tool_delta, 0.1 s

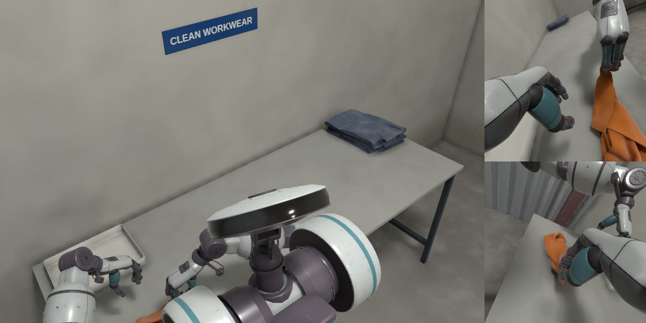R -269 1239 896, -9 99 -4, -94 -10 -32, 2, tips 22 43 154, 31 62 155, 6 69 154. L -466 1217 938, 13 99 -8, -56 1 -83, 46, tips 22 -25 153, 30 -91 154, 6 -92 154. Base. Camera 2176, -3 58 81, 100 4 0

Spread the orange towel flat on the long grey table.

R493487478497499511498t503533487i497479490m500490495 L500500500500500500501t500500501i500500500m500500500 B500500500
